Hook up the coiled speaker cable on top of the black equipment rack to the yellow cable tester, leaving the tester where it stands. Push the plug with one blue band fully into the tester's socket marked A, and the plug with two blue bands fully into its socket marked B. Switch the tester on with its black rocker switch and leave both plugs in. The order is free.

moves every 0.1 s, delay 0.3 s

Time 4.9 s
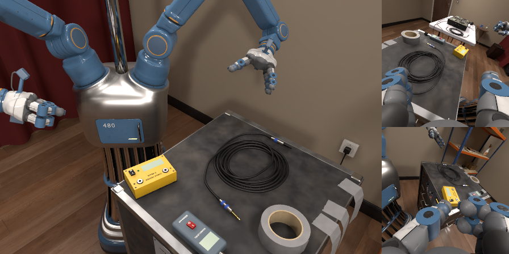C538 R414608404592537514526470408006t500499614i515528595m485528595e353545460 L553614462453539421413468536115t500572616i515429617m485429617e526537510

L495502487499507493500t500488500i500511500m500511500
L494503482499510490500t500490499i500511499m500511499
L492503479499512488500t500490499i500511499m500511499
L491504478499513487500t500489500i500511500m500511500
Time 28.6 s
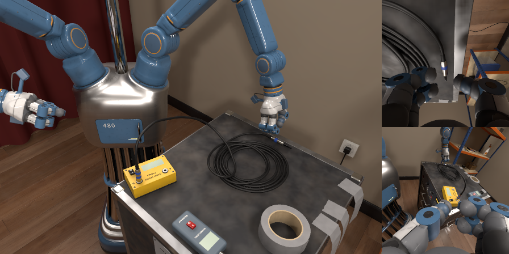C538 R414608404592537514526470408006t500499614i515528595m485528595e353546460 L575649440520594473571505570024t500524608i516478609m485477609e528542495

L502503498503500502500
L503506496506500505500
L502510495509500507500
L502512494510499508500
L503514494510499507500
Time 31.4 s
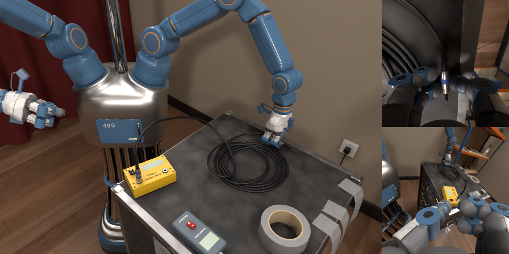C538 R414608404592537514526470408006t500499614i515528595m485528595e353546460 L576660436503600495569502572012t500516608i515479610m485484610e536555484

hold
hold
Lt500497498i500505498
Lm501503498
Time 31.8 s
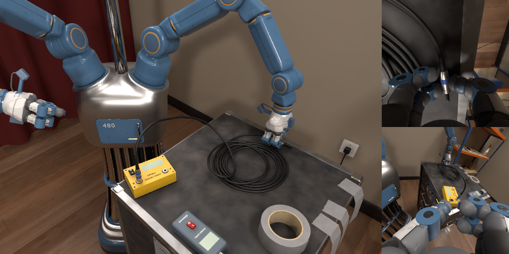C538 R414608404592537514526470408006t500499614i515528595m485528595e353546460 L576660436503600494569502572009t500515608i515481610m484485610e536555484

Lt500496497m501504497
Li500506497
Lt500496497
Lt500496497m501505497
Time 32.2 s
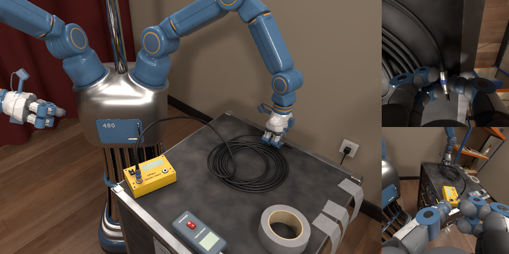C538 R414608404592537514526470408006t500499614i515528595m485528595e353546460 L576660436503600494569502572009t500514607i515481610m484485610e536555484

L501500500500500500500t500495497i500506497
Lm501506496
Lt500495496i500506496
hold
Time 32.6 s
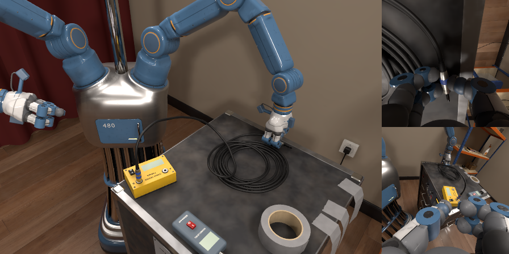C538 R414608404592537514526470408006t500499614i515528595m485528595e353546460 L576660436503600494569502572008t500514607i515482610m484485610e536555484

hold
Lt500494496i500506497
L500500501t500499498i500503498m500503497
Lt500505501i500499500m500497499
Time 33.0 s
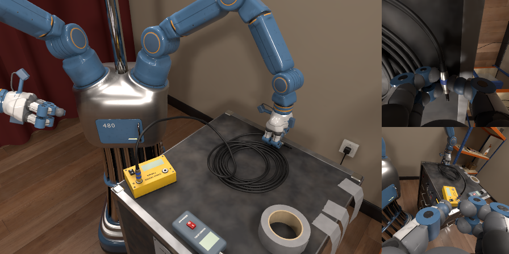C538 R414608404592537514526470408006t500499614i515528595m485528595e353546460 L576660436503600494569502572007t500513607i515483609m485485610e537555484

Lt500508501i500497500m500494499
Lt500508501i500496500m500494500
Li500496501
hold
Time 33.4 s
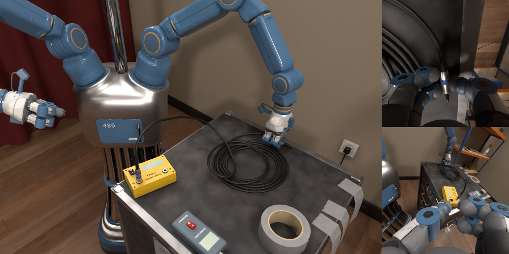C538 R414608404592537514526470408006t500499614i515528595m485528595e353546460 L576660436503600494569502572010t500516607i515482609m484484609e536555484

Lt500501500i500497500
Li500498500
hold
L500500500i500499501
L500502501
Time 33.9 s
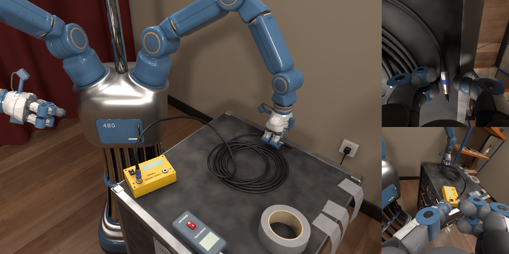C538 R414608404592537514526470408006t500499614i515528595m485528595e353546460 L576660436503600495569502572022t500523608i515478609m484479609e536555484

L501503502
L501503502
L500503501i500501500
L500503501501500499500
Li500502500
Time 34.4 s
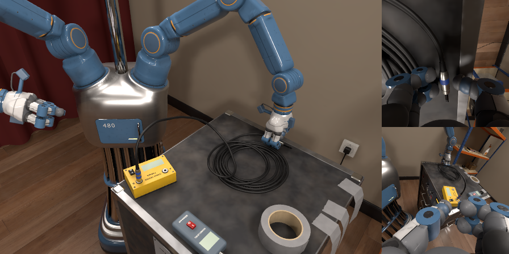C538 R414608404592537514526470408006t500499614i515528595m485528595e353546460 L577660437503600494569502572022t500523608i515477610m484479609e537555484

hold
Li501503500
L501503501t500497500i501505499m500503500
L502504501t500498499i501503498m500502499
Lt500499500i500502499m501500500
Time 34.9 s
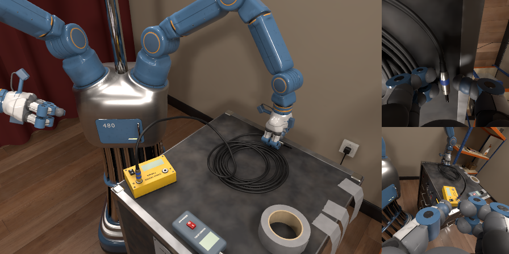C538 R414608404592537514526470408006t500499614i515528595m485528595e353546460 L576660437503600494569502572022t500523608i515478610m484479609e537555484

Lt500498499i500503498m500502499
Lt500493496i500508496m500505497
L502503502t500489493i500511494m500509495
Lt500499501i500499500m500501501
Lt500503503i500498501
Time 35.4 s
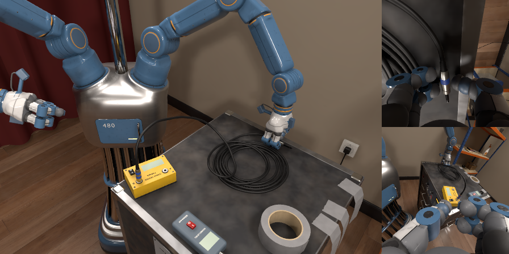C538 R414608404592537514526470408006t500499614i515528595m485528595e353546460 L576660436503600494569502572019t500521607i515478610m485480609e537556484

Lt500498499i500503499m500503499
Lt500489492i500511494m500510494
Lt500486487i500514491m500513490
Lt500488489
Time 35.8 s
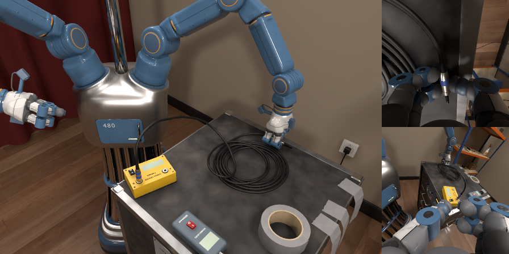C538 R414608404592537514526470408006t500499614i515528595m485528595e353546460 L577661437504600495569501572011t500516606i516481608m485484608e537556484

L500500501t500488490i500513492m500513491
hold
hold
R502501499501502501500 L499494500500499502500t500488490m500513490
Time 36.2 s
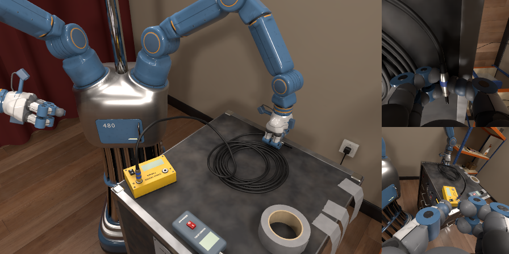C538 R414608404592537514526470408006t500499614i515528595m485528595e353546460 L577661437504600495569501572007t500513604i516484607m485485608e537556484

R504502499503504502500 L497488499501498503500
R507502498504507503500 L494480497501497505500
R509503497505508503500 L489474494502496508500
R510504496506509503500 L486470491503494511500
